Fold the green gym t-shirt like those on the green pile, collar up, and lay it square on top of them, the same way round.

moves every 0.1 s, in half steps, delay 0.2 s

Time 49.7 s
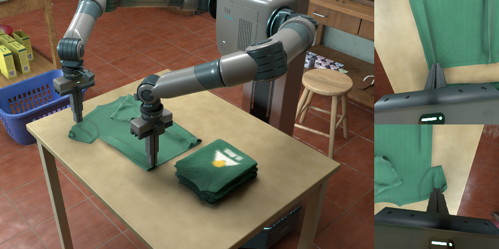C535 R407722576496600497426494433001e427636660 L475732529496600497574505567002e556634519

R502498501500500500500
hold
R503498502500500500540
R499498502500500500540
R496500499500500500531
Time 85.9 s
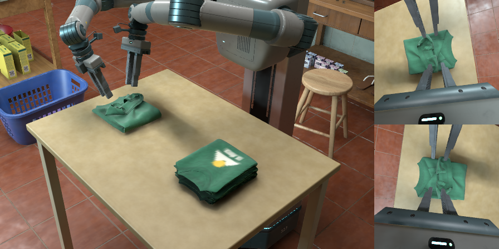C535 R430713604532594509566485427028e418646683 L449713624485594468434515574028e503624580

R529476462513500510500 L533476460515498507500
R531484460511500511500 L536484457514498508500
R531492460510500510500 L536492457512500507500
R529496462507500510500 L535498458511500506500
R523500470505500509500e519492452 L528502466509500505500
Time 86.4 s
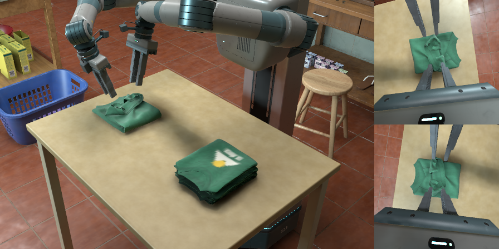C535 R435710597526595517567495426028e422642671 L455710616480595477433504574028e512621564

R519500479e515490464 L521502476
R511500489 L513502487
L506500495
L504498498500500500500
hold
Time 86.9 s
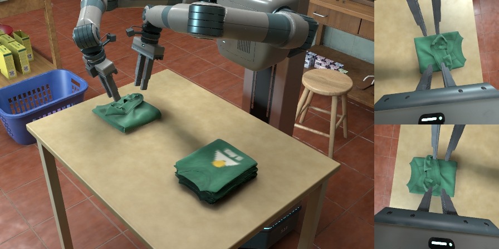C535 R438710592522596519567499426028e425640665 L459710612478596480433500574028e517622556

hold
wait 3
L504500498
hold
hold
hold
